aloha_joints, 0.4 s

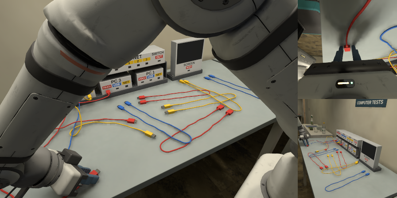R joints -51 41 92 -26 71 144, 454 339 16, 10 -52 -85, 98 19 0, 27. Torso joints 404. Camera 141 381 412, 65 -55 -53, -67 -74 -5
[-0.888, 0.720, 1.605, -0.449, 1.234, 2.513, 0.24, 0.404]

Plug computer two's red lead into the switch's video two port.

[-0.888, 0.722, 1.602, -0.448, 1.235, 2.513, 0.00, 0.404]
